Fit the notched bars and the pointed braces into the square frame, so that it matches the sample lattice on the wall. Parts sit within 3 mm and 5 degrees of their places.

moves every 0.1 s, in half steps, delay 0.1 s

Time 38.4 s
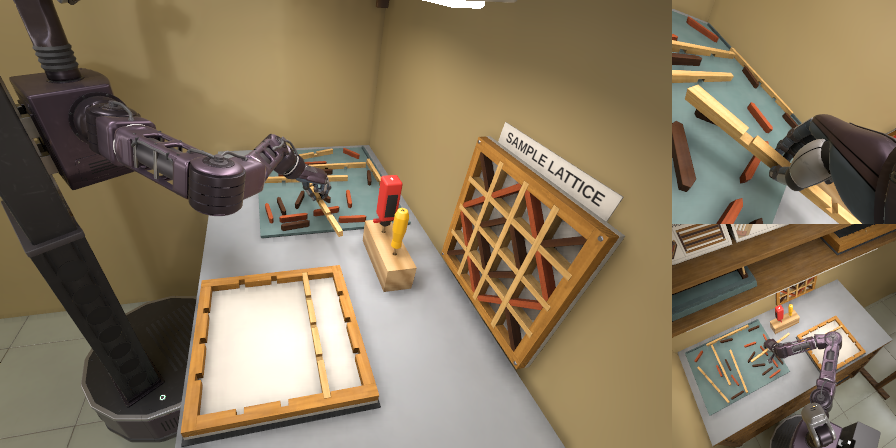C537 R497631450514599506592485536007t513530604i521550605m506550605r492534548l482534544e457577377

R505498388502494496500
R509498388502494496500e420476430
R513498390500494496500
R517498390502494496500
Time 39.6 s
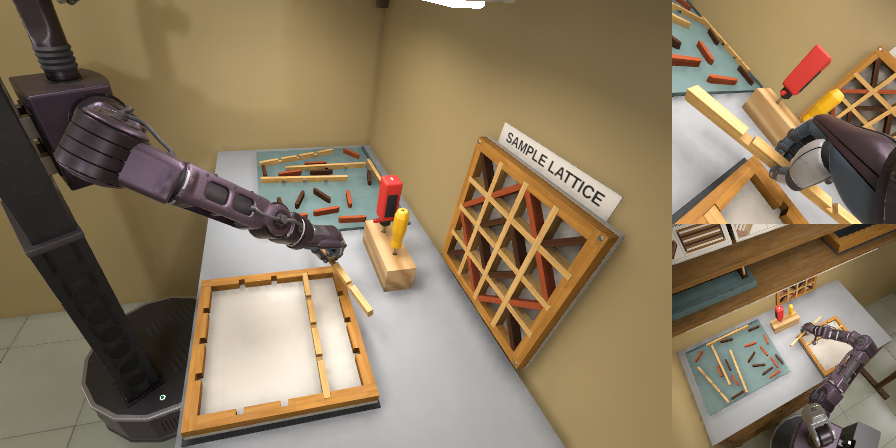C537 R508630389521597510586477545007t513530604i521550605m506550605r492534548l482534544e430552356

R520500435502496498500
R516500444
R509500458
R505500476
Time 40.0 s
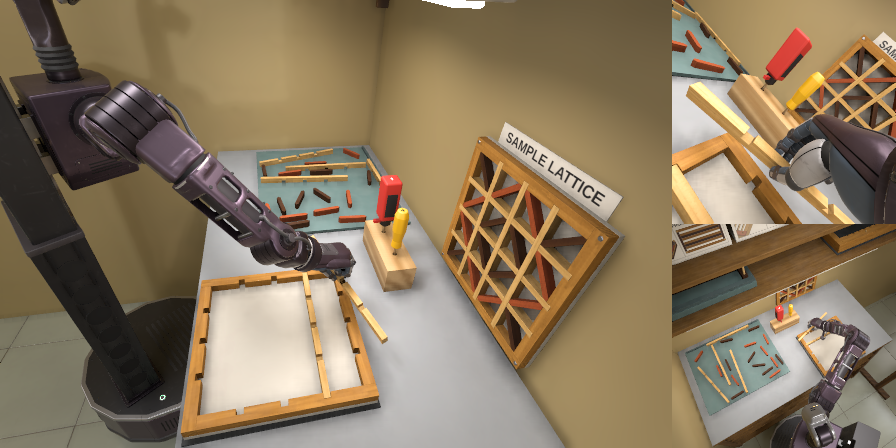C537 R512630376521597512585476546007t513530604i521550605m506550605r492534548l482534544e437546364

R502500492498498500500
Rt502512496r500501499l500501499
hold
hold
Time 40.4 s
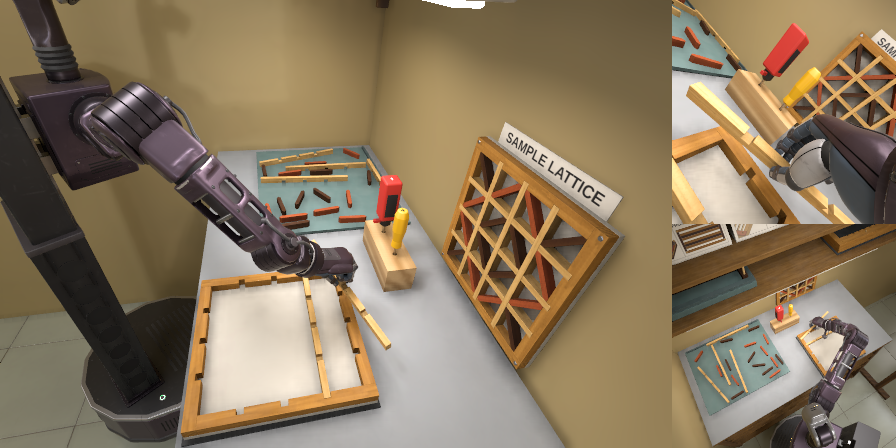C537 R513630374521597512585476547007t513530604i521550605m506550605r492535547l482534543e439546365

R498498502
hold
hold
R500500504
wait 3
B501502497
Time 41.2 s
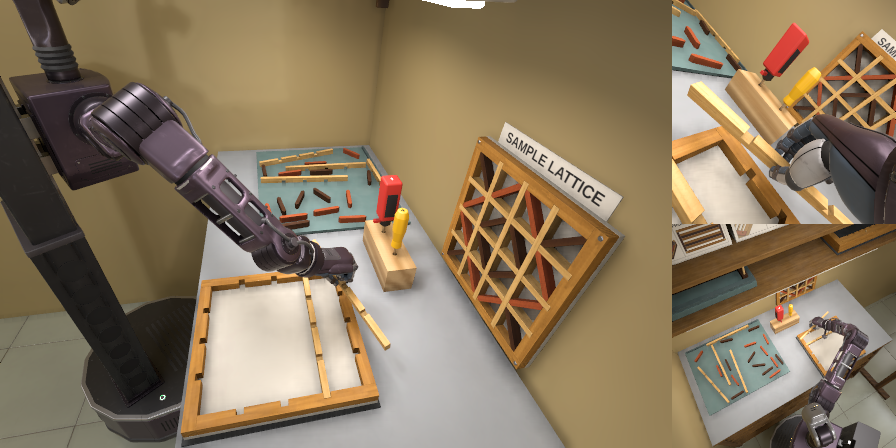C537 R513630374521597511585476547008t513530604i521550605m506550605r492535547l482535543e439546365

B505508486
B511519469
B517529451
B521536439
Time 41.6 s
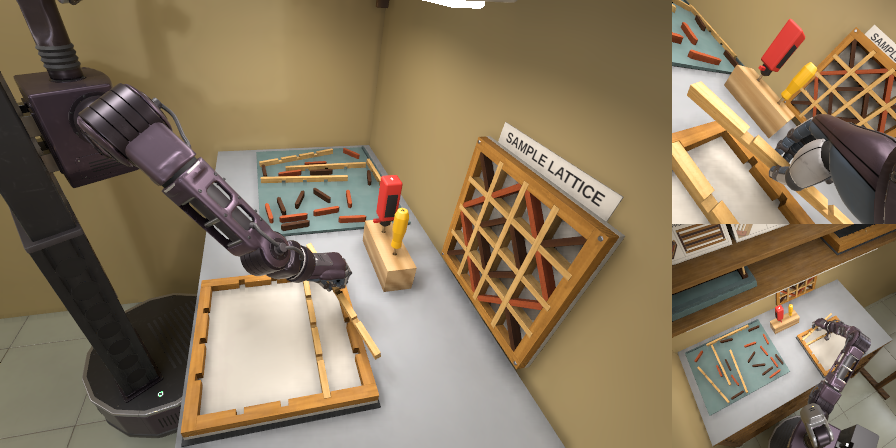C537 R508631370522597511587476542008t513530604i521550605m506550605r492535547l482535543e434546365

B523539433
B523539435
B520534443
B515525458
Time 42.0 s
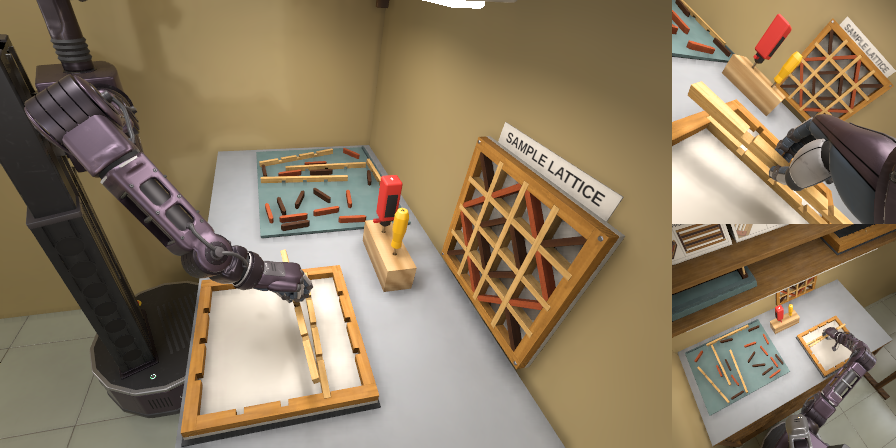C537 R488630361524597506594476526008t513530604i521550605m506550605r492535547l482535543e416546368

B508514475
hold
hold
hold
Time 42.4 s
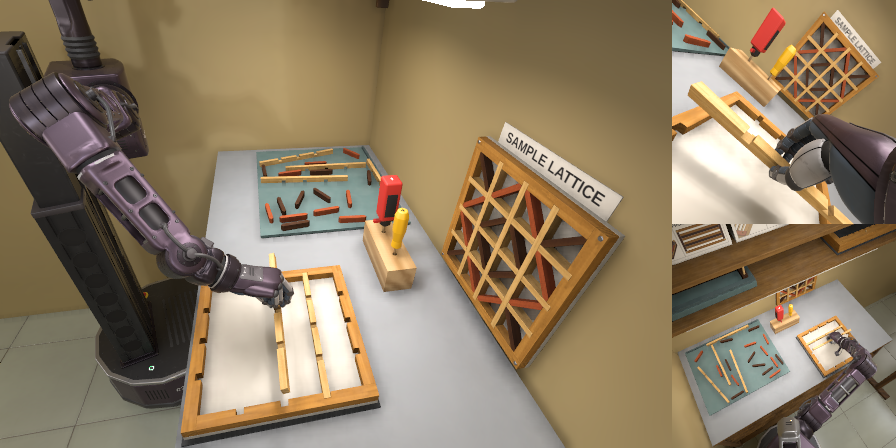C537 R482630358524597505595476520008t513530604i521550605m506550605r492535547l482535543e408547371

hold
hold
hold
hold
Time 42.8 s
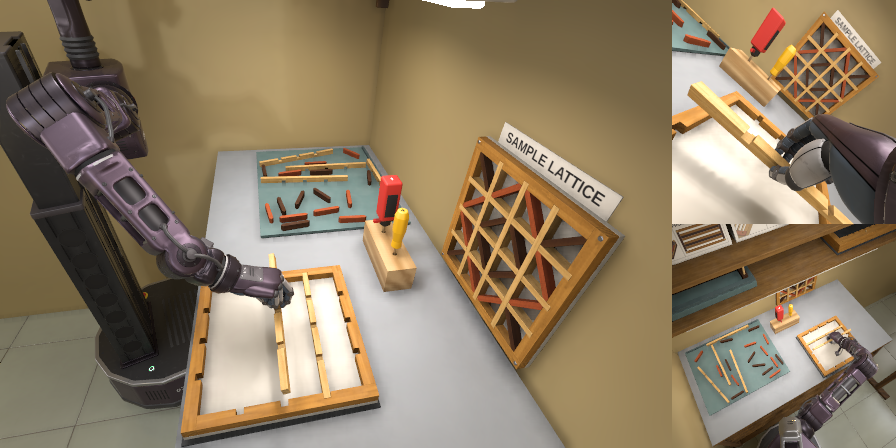C537 R482630358524597505595476520008t513530604i521550605m506550605r492535547l482535543e408546371

hold
R499498502
R496500501
R496504501
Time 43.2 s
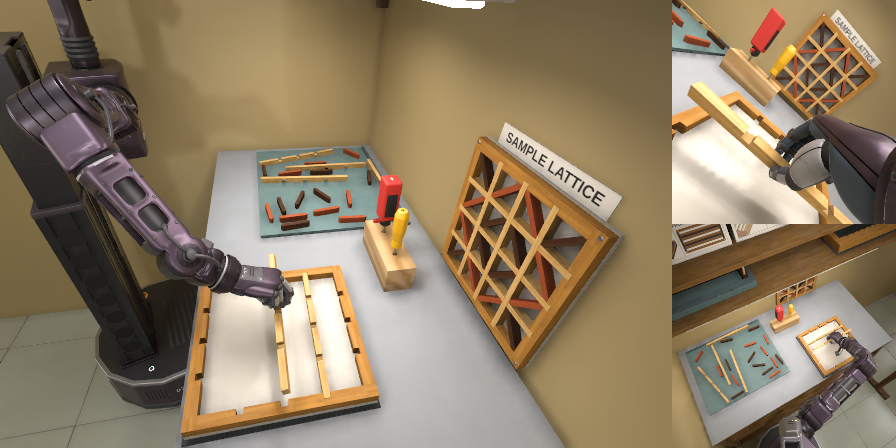C537 R482630358524597505595476520008t513530604i521550605m506550605r492535547l482535543e408546371

R498508501
R499506502
hold
hold
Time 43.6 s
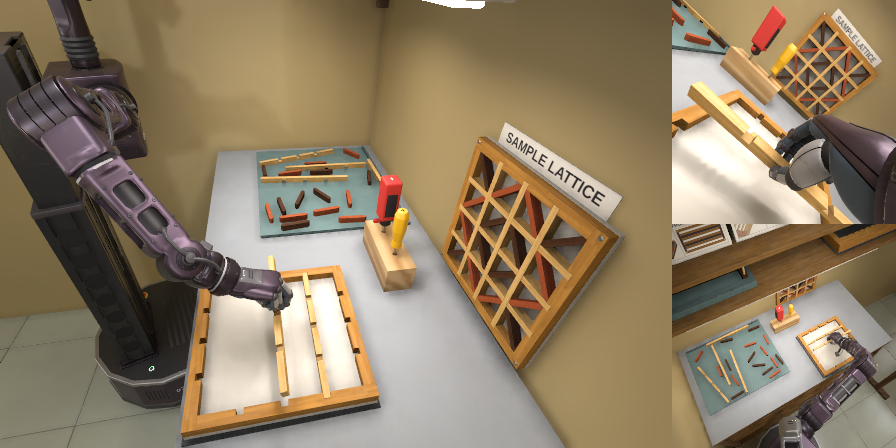C537 R481631357524597505595476520008t513530604i521550605m506550605r492535547l482535543e408547370

hold
R501502502
R501506502498500499500
R499510504497500497500
R497510505496500495500
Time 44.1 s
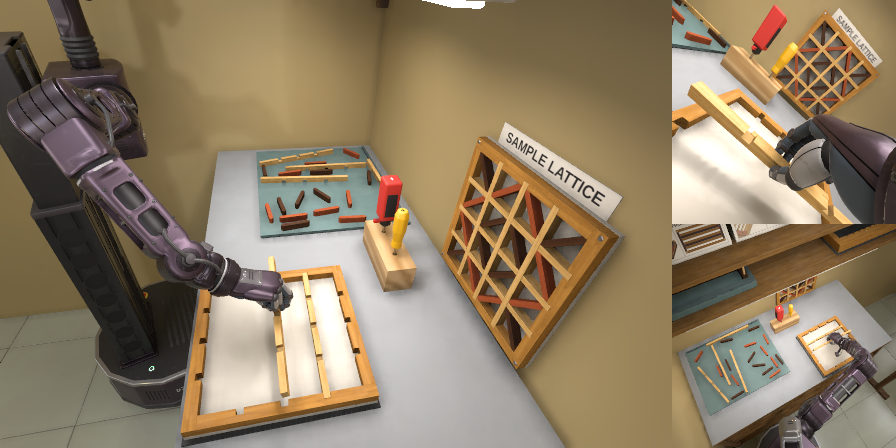C537 R481632357524597504595475520008t513530604i521550605m506550605r492535547l482535543e408548370

R499512502
R499512502495502497500
R499512502495502497500
R499510504495500497500
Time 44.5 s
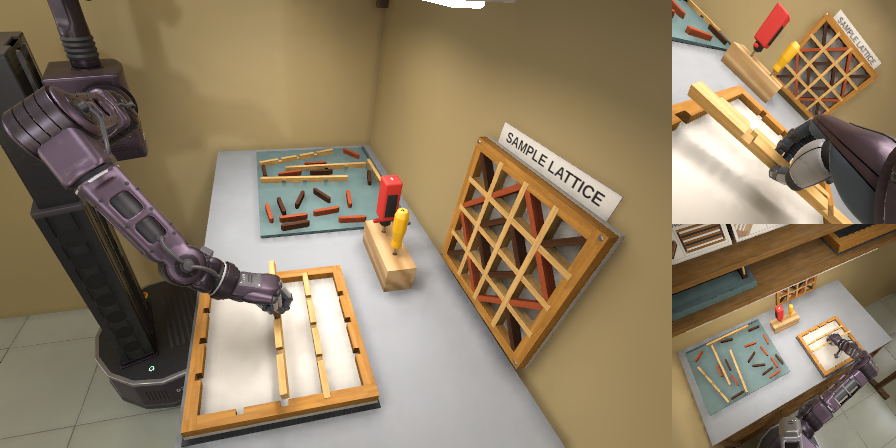C537 R481635358527596501594474520008t513530604i521550605m506550605r492535547l482535543e406550369

R499510504497500497500
R499512504497500497500
R499512504
R499512502
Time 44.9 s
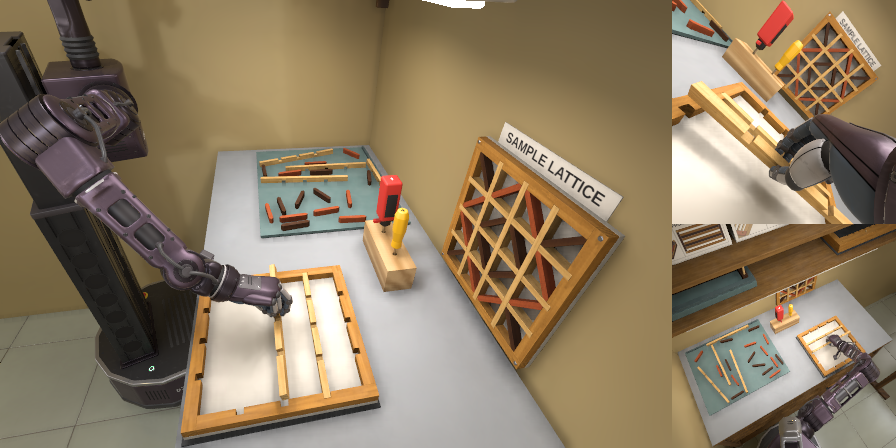C537 R481637358529596499594472521008t513530604i521550605m506550605r492535547l482535543e405553367

R501512502
R499512502
R499512502
R499510502
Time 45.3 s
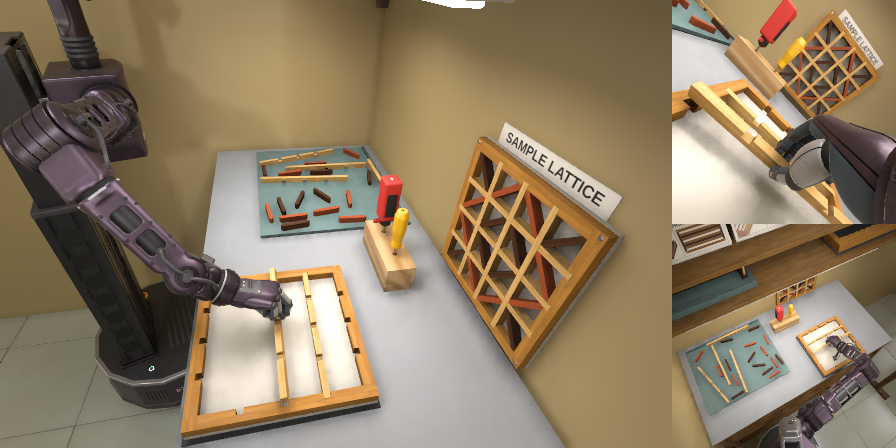C537 R481640358529596499594472521008t513530604i521550605m506550605r492535547l482535543e405555367

R501510502
R501508502
R500504500
R498502501
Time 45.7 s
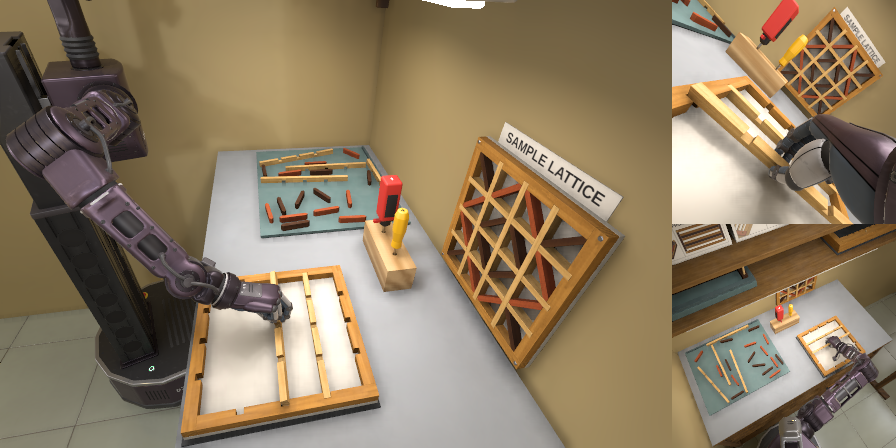C537 R481642358529596499594472521008t514530604i521550605m506550605r492535547l482535543e406556367

R494500502
R495500504497500505500
R501500504496500514500
R503502503495500520500
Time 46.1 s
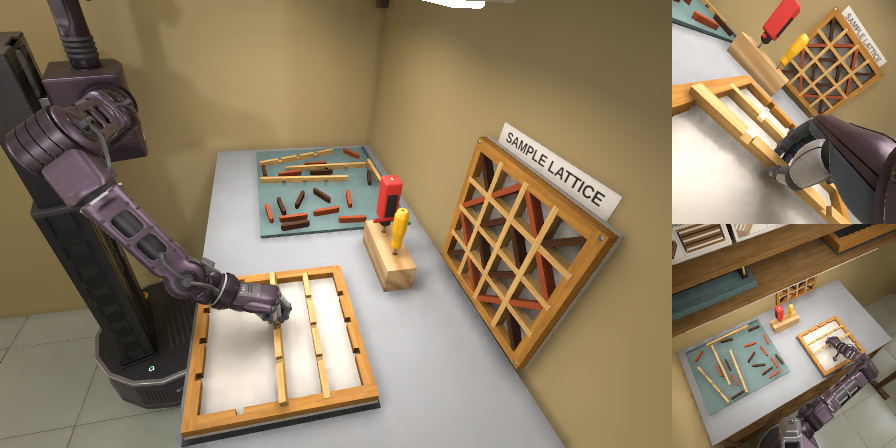C537 R481642357527596498594474521008t514530604i521550605m506550605r492535547l482535543e406556367

R503502503496502522500
R503502503496500522500
R505504503494500524500
R505508505495500520500
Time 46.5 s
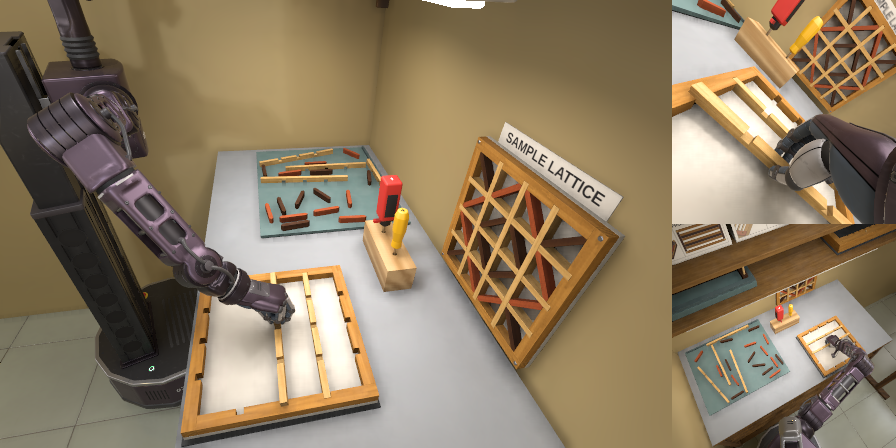C537 R481643358512599496597489521008t514530604i521550605m506550605r492535547l482535543e412553370

R503510503
R499510504
R499500502t500507498i499496498m499499500r500501500
Rt500506498r500501501l500500501
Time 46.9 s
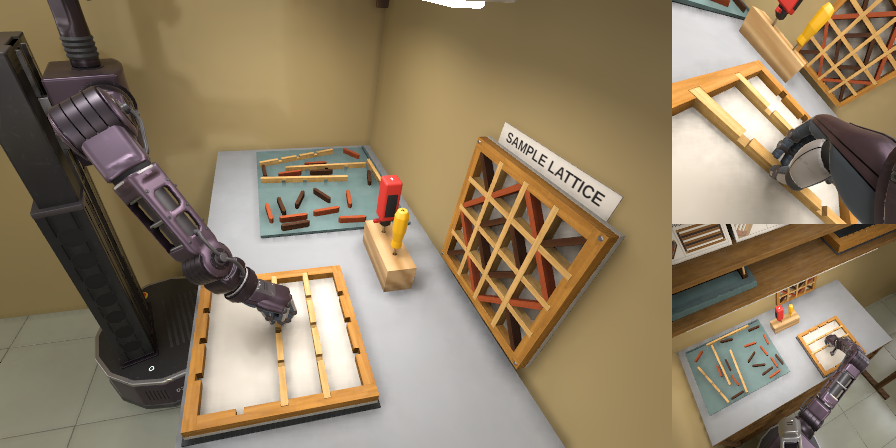C537 R482643358506600494598496521006t513531604i520549605m505548604r492535547l482535543e417551373

Rm500499500r500500502l500500502
Ri499497499
Rr500499502l501499502
hold
R501500502
hold
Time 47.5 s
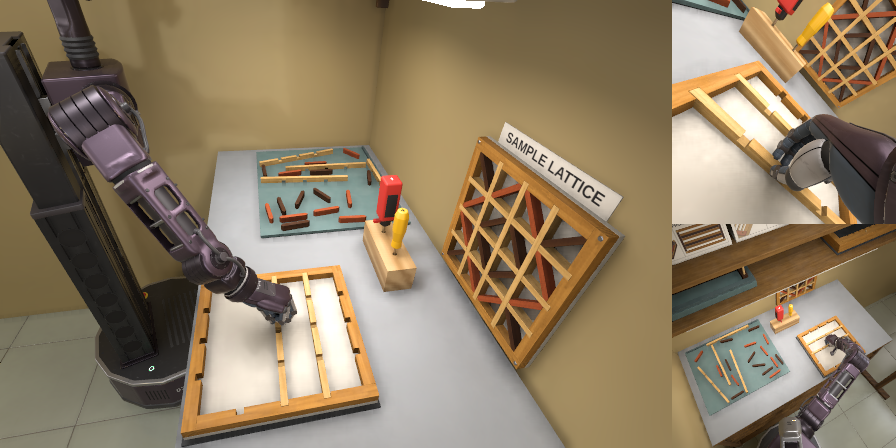C537 R482643358505600494598496521005t513531604i520549605m505548605r492535550l482534545e418551374

hold
R499500502
Rt500504499
Rt500502500i500499500
Rt500499500i500501500m500501500
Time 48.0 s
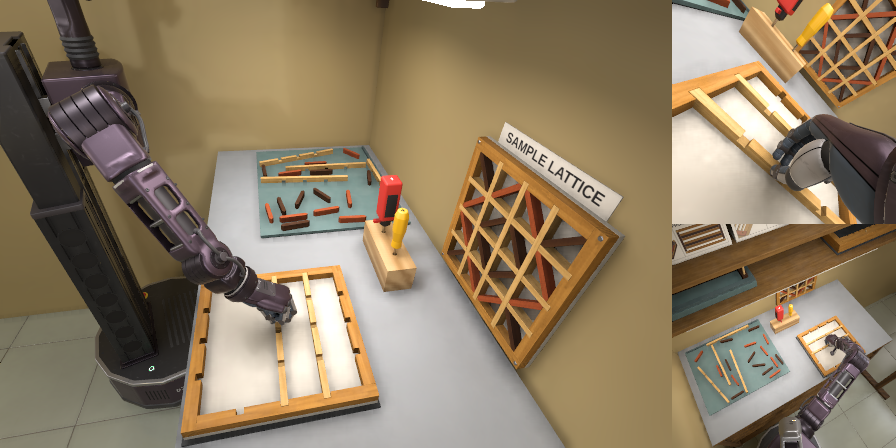C537 R482643358505600494598496521005t513531604i520549605m505548605r492535550l482534546e417551374

Rt500497500i500503500m500503500
Rt500495500i500505500m500505500
Ri500504500
Ri500501500
Rt500498500i500501500m500502500r500500502l500500501
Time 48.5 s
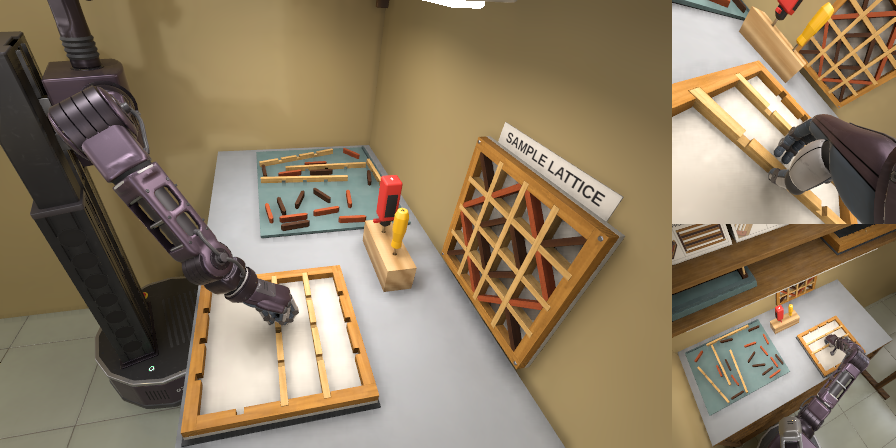C537 R482643358505600494598496521015t513526604i520553605m505553605r492535550l482534546e417551374

Rt500498500r500500503l500499503
Rl500499503
Ri500501501l500500503
Rm500500501r500500502
Rt500499500l500500501
hold
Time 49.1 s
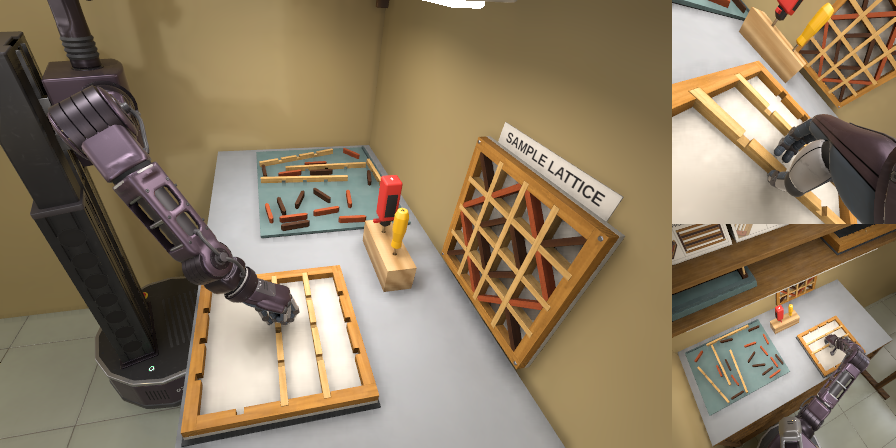C537 R482643358505600494598496521018t513525604i520555606m505555605r492535554l482533550e417551374

Rr500499501
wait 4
Re488512489
Re479516483
Re476518482
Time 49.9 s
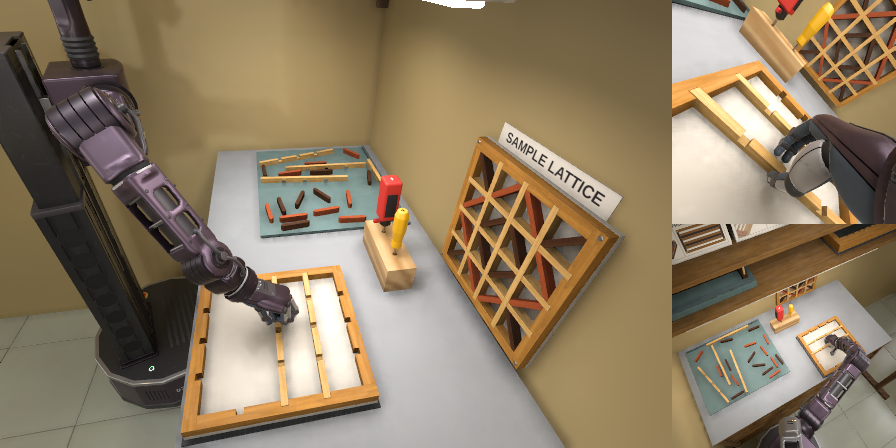C537 R482643358505600494598496521018t513524604i520555606m505555606r492534555l482533550e417551373

Re481518485
Re484518486
Re482518486
Re484518488
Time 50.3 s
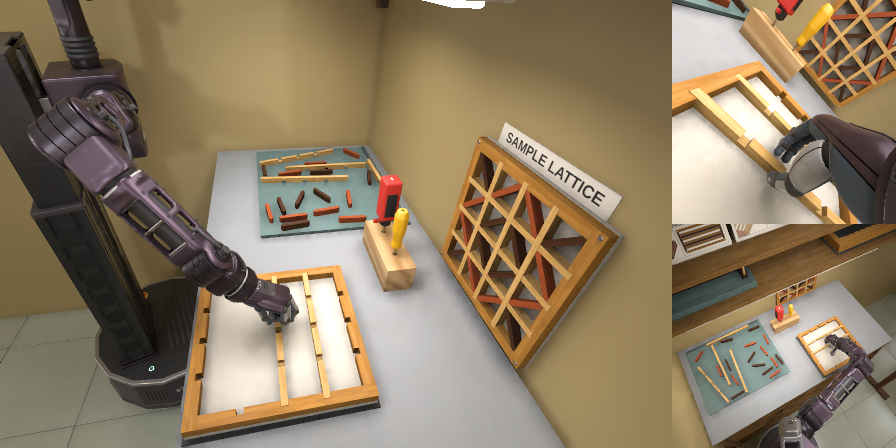C537 R482643358505600494598496521018t513524604i520555606m505555606r492534555l482533550e412554370

Re485516490
Re487518489
Re482520488
hold
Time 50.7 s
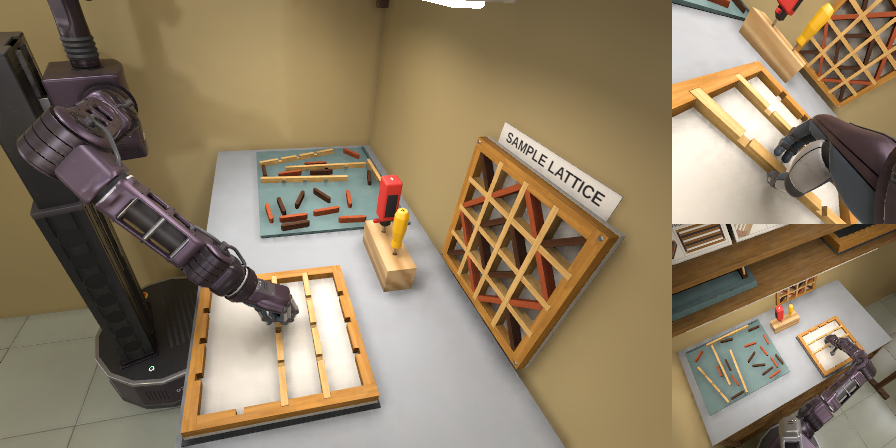C537 R482643358505600494598496521018t513524604i520555606m505555606r492534555l482533550e408557368

Re487520491
Re485522490
hold
hold
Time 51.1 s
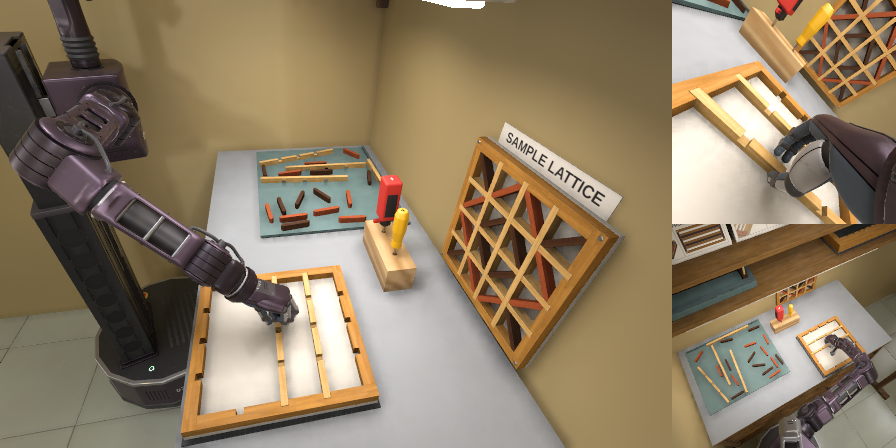C537 R482643358505600494598496521018t513524604i520555606m505555606r492534555l482533550e405560366

R501488504
R502474506
R506462521500494500500
R512456542500488500500
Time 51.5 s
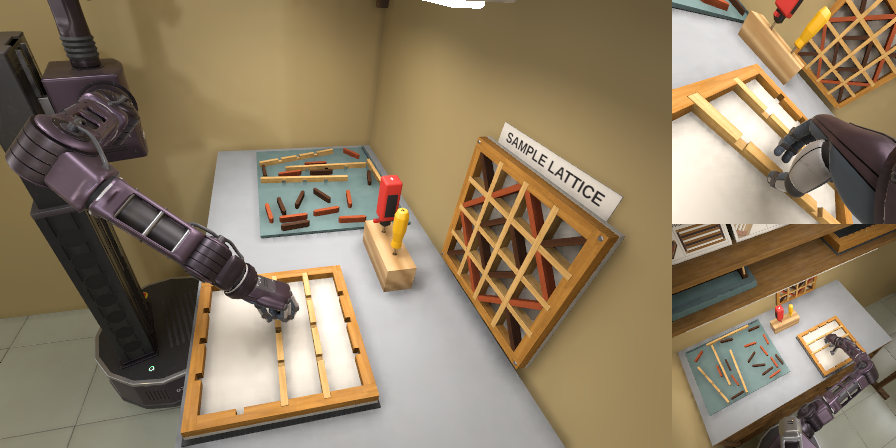C537 R482640358505600494598496521018t513524604i520555606m505555606r492534555l482533550e404559366

R523460575500478500500
R529468596502470501500
R532480612502466501500
R529486617501466502500
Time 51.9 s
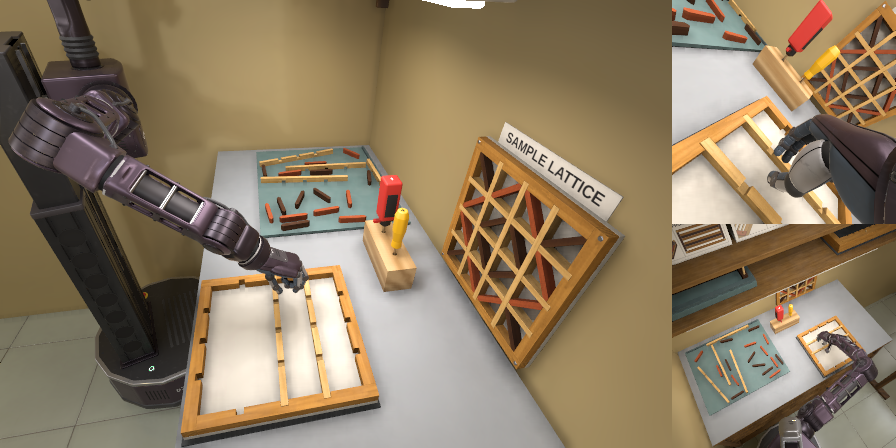C537 R485634370506600495594496534018t513524604i520555606m505555606r492534555l482533550e407554368

R525492620501466502500e537512512
R523494620502466501500e539522512
R521498619502466499500e539528512
R518500622502466499500e541532513
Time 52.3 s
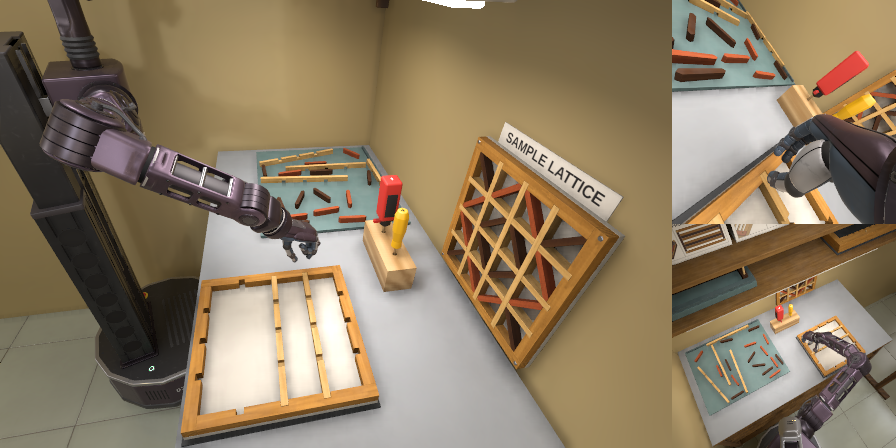C537 R491632396505600497582497557018t513524604i520555606m505555606r492534555l482533550e414554371

R516500622502466501500e541548511
R512498623501466502500e538574508
R508500623501466502500
R506498617502468499500
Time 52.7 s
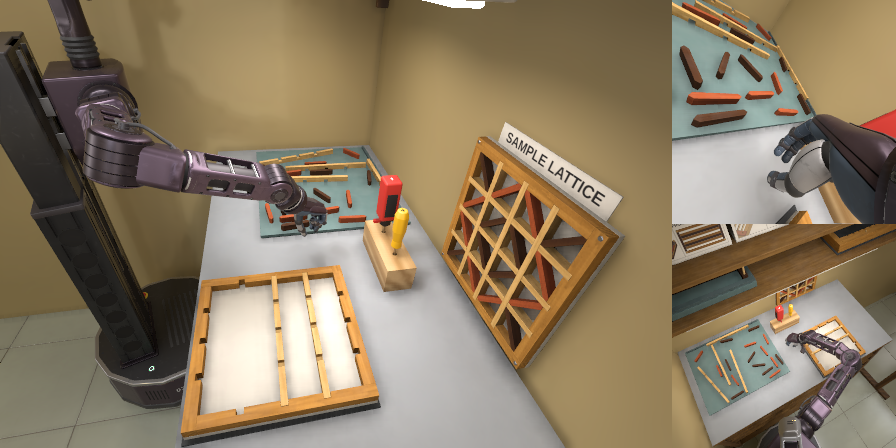C537 R494632420504600498566498575018t513524604i520555606m505555606r492534555l482533550e422563373

R503498615502470499500
R503496620500470500500
R498498625500468500500
R496498624500466500500
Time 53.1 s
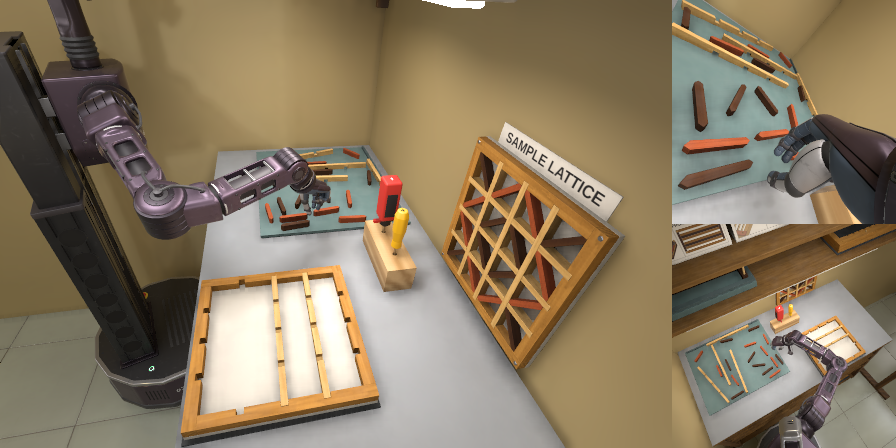C537 R495632443504600500549498587018t513524604i520555606m505555606r492534555l482533550e429594380

R491500621501466502500e552542581
R486498620501466502500e553516577
R484500619500468500500e549500571
R481498618500468500500e548490574
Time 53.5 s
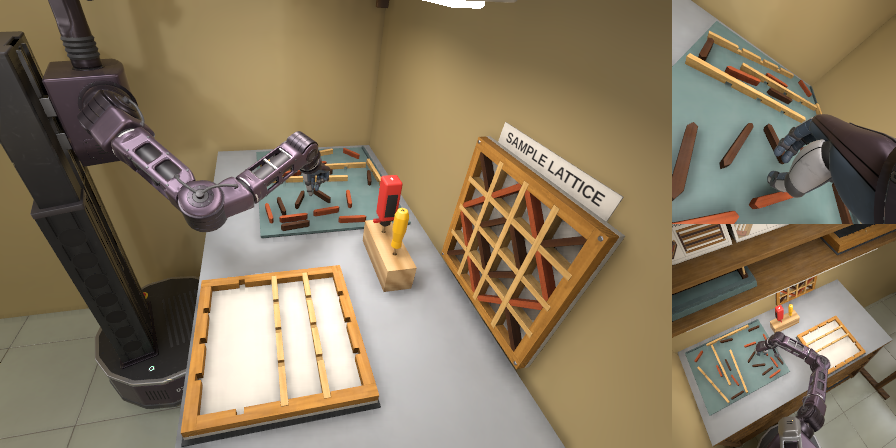C537 R493632467503600501528498596018t513524604i520555606m505555606r492534555l482533550e440603397

R477498619501468502500e543490577
R475498617501468502500e540488582
R473500618500468500500e537486585
R470498616500468500500e529486589
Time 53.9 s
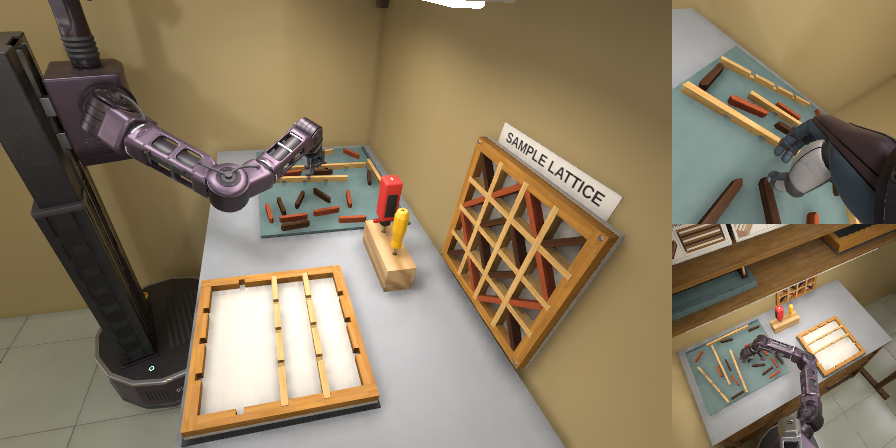C537 R489632490501600501506499600018t513524604i520555606m505555606r492534555l482533550e449601413

R466498616500468500500e526480592
R462498615501468502500e519482598
R461502613500468500500e514480600
R459502611500466500500e505482605
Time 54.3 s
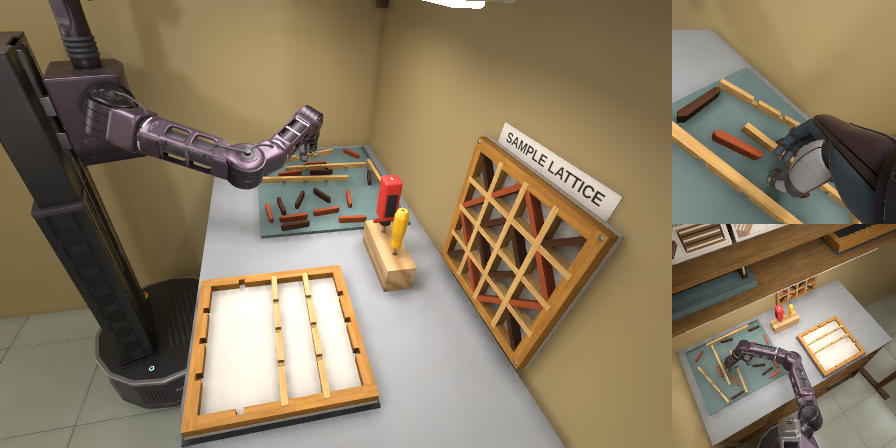C537 R483632513500600501484499599018t513524604i520555606m505555606r492534555l482533550e455597431

R456504608500468500500e497484607
R454504602500470500500e490482605
R458508589500474500500e485482594
R466510570500478500500
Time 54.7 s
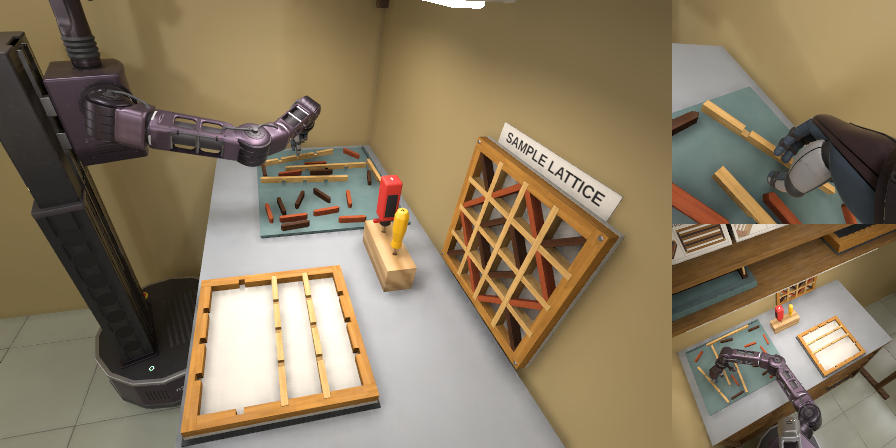C537 R475633534500600500463500593018t513524604i520555606m505555606r492534555l482533550e455594453

R476514546500486500500
R484514525500492500500
R493508510
hold
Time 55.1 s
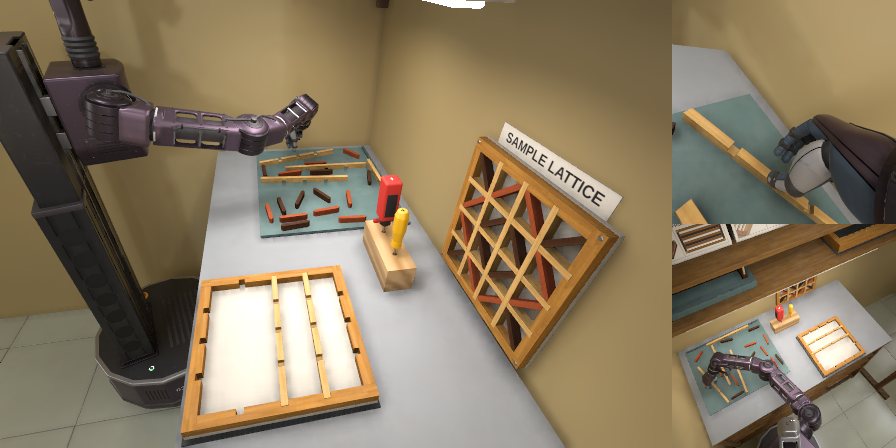C537 R471636542499600500454500589018t513524604i520555606m505555606r492534555l482533550e451592465

hold
R498500501
hold
R498506501
R498516499501500498500
R498526499
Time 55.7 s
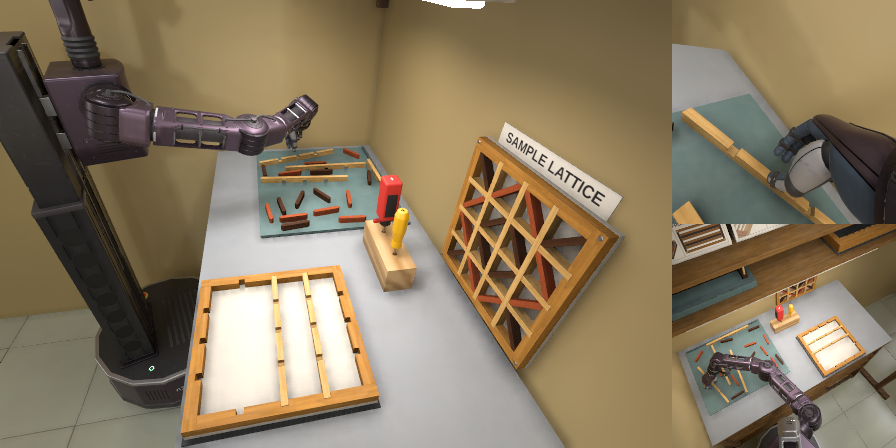C537 R471636542499600500454500589018t513524604i520555606m505555606r492534555l482533550e451593466

R497534497
R496534499499500498500
R496530501
R496522501
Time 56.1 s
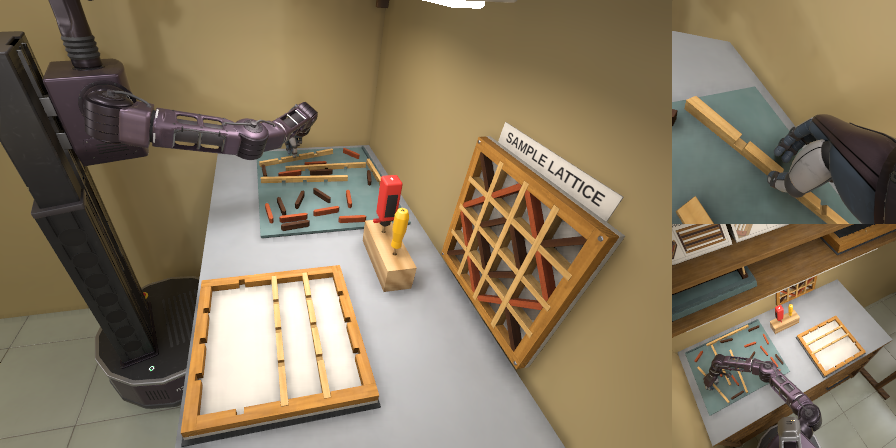C537 R471642542500600501454500589018t513524604i520555606m505555606r492534555l482533550e450596465

R498516501
hold
R498504501
hold
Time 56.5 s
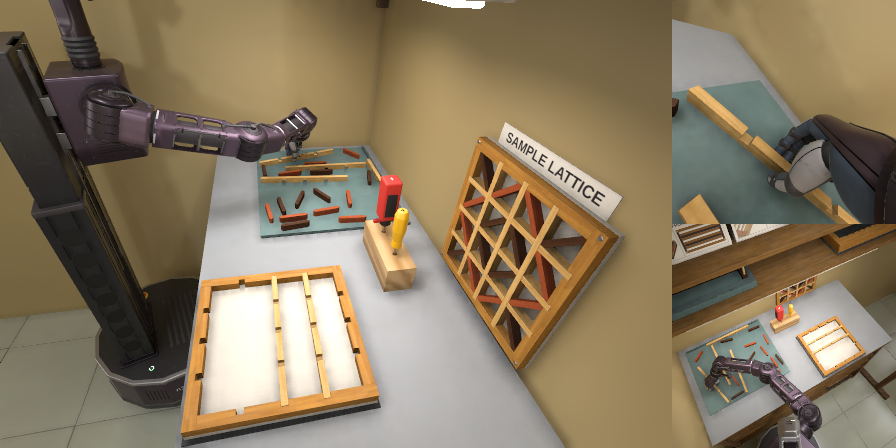C537 R470646542501600500454500589018t513524604i520555606m505555606r492534555l482533550e450598466

hold
R498498501
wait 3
R496498499
hold
hold
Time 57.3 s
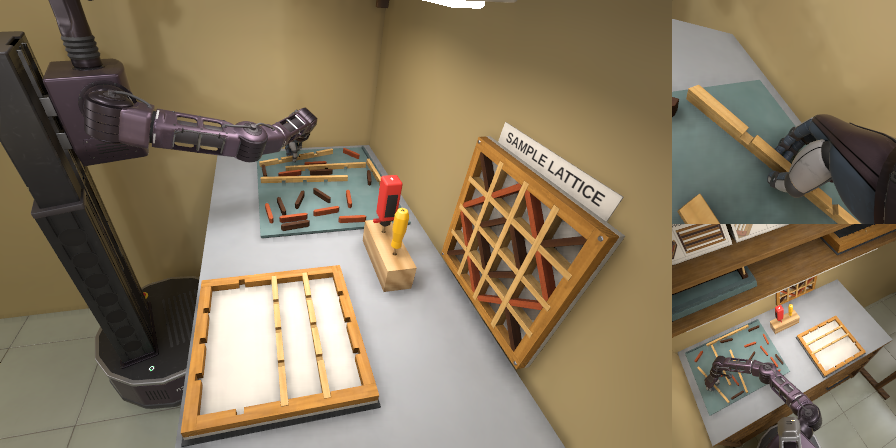C537 R470646542501600500454500589018t513524604i520555606m505555606r492534555l482533550e450598466

hold
Rt500504501i500494500m500494500
hold
Rt500505500i500494499m500494499
Rt500506500i500493500m500494500
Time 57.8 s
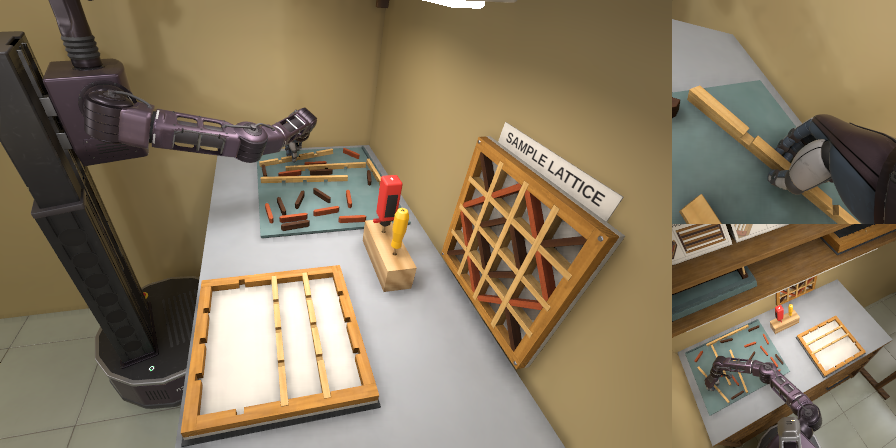C537 R470646542501600500454500589012t513526605i520551606m505551606r492534555l482533550e450598465

Rt500503499i500498499m500498499
Rt501508497i499497498m500497498r500500499
Rt501514495i498495497m499495497r500500497l501500498
Rt501515495i499494498m499494497
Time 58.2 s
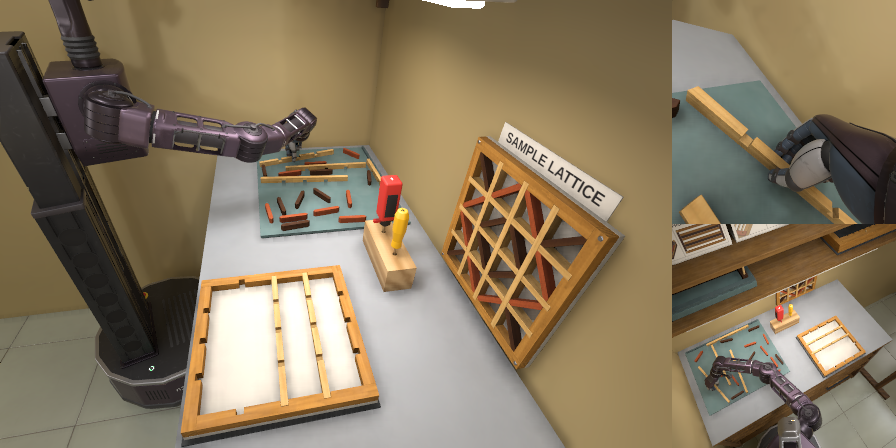C537 R470646542501600500454500589009t513527605i520548605m505548606r492534555l482533550e450598465

Rt501513496r500500498l501500498
Ri499493498r500500498l500500498
Rm500494497r500500498
hold
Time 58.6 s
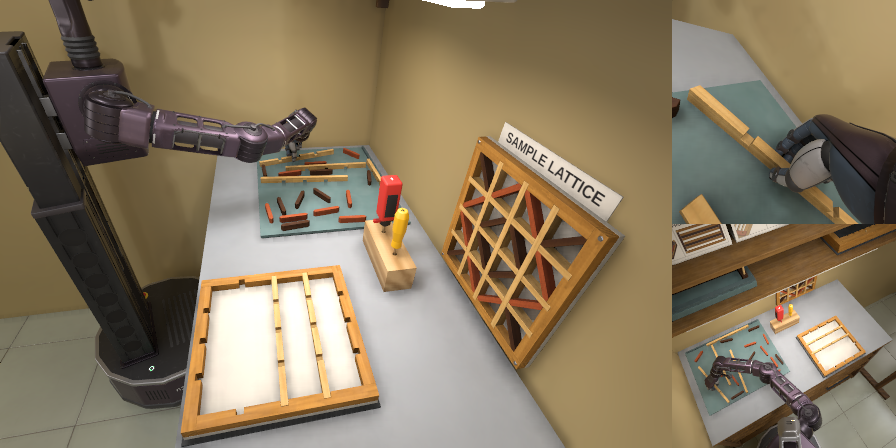C537 R470646542501600500454500589008t512528604i520548606m505549605r492534551l482533547e450598465

Rr500500498l501501498
R498486501
R498472501
R496452495500502500500r500501498l500500498
R496438485500504500500
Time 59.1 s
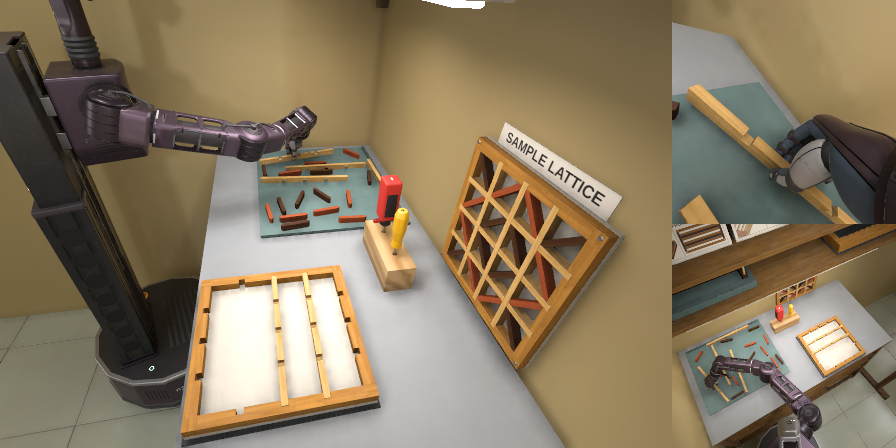C537 R470644542501600500454500589008t512528605i520548606m505548605r492534549l483534545e450597465

R496434455502512501500
R497440424502522501500e531478389
R496456397502528501500r499501499l500501500
R493468388502530501500
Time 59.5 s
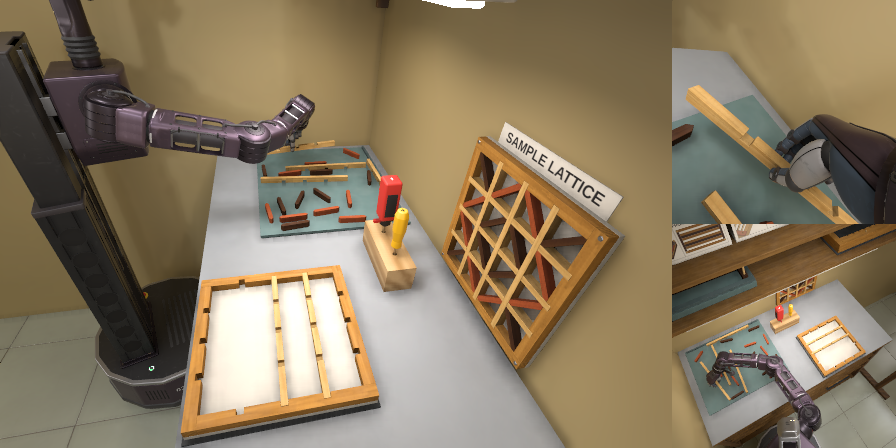C537 R470632534501600501462499592008t512528605i520548606m505548605r492534548l482534543e455593452

R493482386505532503500
R493488386505534503500
R493494386503532503500
R492498384502532501500
